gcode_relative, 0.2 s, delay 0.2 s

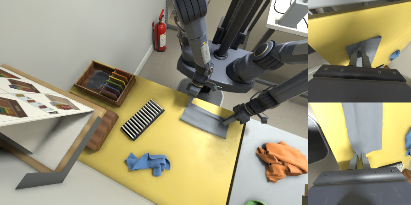R 348 -63 26, 50 0 -87, 86 -10 50, 14. L 374 155 25, 42 -41 -81, 86 -10 50, 14. Base. Camera 740 -70 801, -36 -21 -91, -43 90 -4

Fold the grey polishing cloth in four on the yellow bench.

T1 G91 G1 X-2.7 Y2.9 Z16.7 A0.9 B1.3 C-2.3 S19.8
T2 G91 G1 X-6.7 Y6.6 Z8.3
